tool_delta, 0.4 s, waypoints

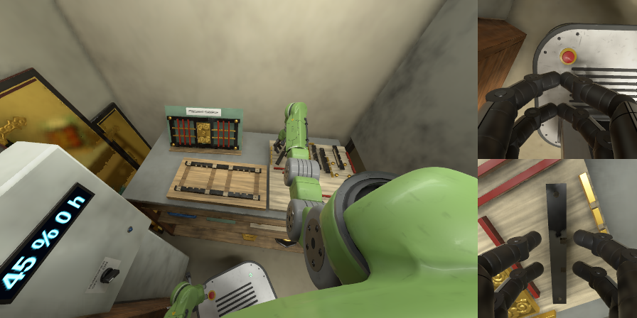R 248 656 598, 0 100 -1, -85 0 52, 30, tips 18 -23 147, 18 24 147, -18 24 147, -18 -23 147. L -194 1004 -20, 0 100 0, 92 0 38, 0, tips 18 9 146, 18 -4 146, -18 -7 146, -18 6 146. Base. Head -22 50. Camera 1496, 0 77 64, 100 0 0

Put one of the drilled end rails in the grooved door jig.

R500500533500499500500t500500500i500500500m500500500r500500500 L500500500500500500500t500497499i500504499m500504499r500497498 B500500500
